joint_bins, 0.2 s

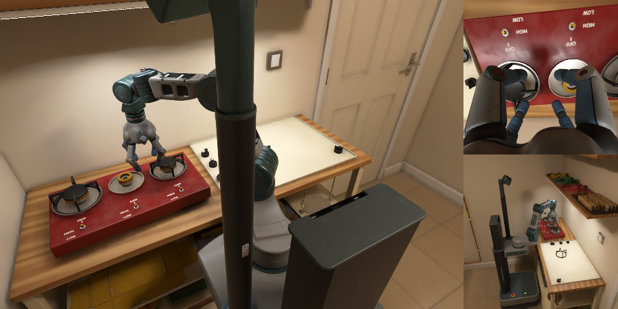R joints 16 -62 17 85 0 77 2, 502 237 155, 1 1 -100, 73 69 1, 75, tips 0 -47 157, 47 0 157, 0 47 157, -47 0 157. Torso joints 550. Base. Camera -341 304 711, 74 -35 -57, -45 -89 -3

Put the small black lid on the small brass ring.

150 118 107 157 127 121 115 120 128 128 128 128 128 128 128 128 128 128 128 128 128 128 128 128
